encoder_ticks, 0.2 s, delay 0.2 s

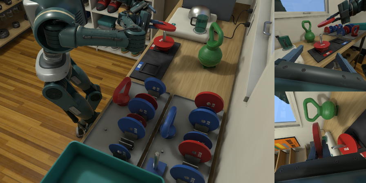R joints 86 15 -103 109 8 -90 2, 549 6 1058, 96 2 -28, -27 -19 -94, 14. L joints 44 59 -60 71 -14 61 -128, 534 269 972, 34 -94 -10, -89 -29 -35, 110. Torso joints 433. Base. Camera 214 -1071 1712, 13 68 -72, 98 -19 0
3028,2223,872,3286,2143,1026,2073,14,2549,2718,1363,2850,1886,2748,596,110,433,0,0,2048

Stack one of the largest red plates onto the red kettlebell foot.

2912,2060,812,3041,1921,1022,2260,0,2548,2721,1364,2856,1887,2745,597,110,433,0,0,2048
